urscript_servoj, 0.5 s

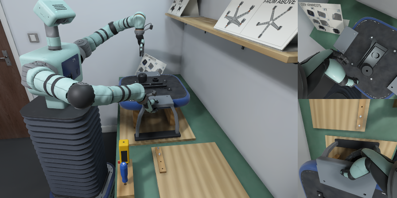R joints 84 51 -89 98 -115 36 3, 567 -32 246, 52 83 -21, -3 -22 -97, 18, tips 13 29 104, 20 60 105, 3 59 103. L joints 97 84 -67 102 -109 124 -85, 440 269 453, 6 -67 -74, 7 -73 68, 52, tips 12 -7 104, 18 -72 105, 3 -71 105. Torso joints 299. Base. Camera 615 -918 767, -9 87 -48, 99 11 0
servoj([1.4648, 0.8894, -1.5466, 1.7031, -2.0023, 0.6345, 0.0507]) # right
rq_move(199) # right
set_thumb([0.013, 0.029, 0.104]) # right
set_index([0.020, 0.060, 0.105]) # right
set_middle([0.003, 0.059, 0.103]) # right
servoj([1.6858, 1.4741, -1.1624, 1.7856, -1.8943, 2.1600, -1.4763]) # left
rq_move(91) # left
set_thumb([0.012, -0.007, 0.104]) # left
set_index([0.018, -0.072, 0.105]) # left
set_middle([0.003, -0.071, 0.105]) # left
set_torso([0.299])
set_base([0.000, 0.000, 0.0000])

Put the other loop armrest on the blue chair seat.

servoj([1.4568, 0.8831, -1.5484, 1.6951, -2.0092, 0.6297, 0.0528]) # right
rq_move(230) # right
set_thumb([0.013, 0.032, 0.103]) # right
set_index([0.020, 0.058, 0.104]) # right
set_middle([0.003, 0.057, 0.102]) # right
servoj([1.6853, 1.4716, -1.1638, 1.7816, -1.8952, 2.1597, -1.4783]) # left
rq_move(92) # left
set_base([0.000, 0.000, -0.0003])
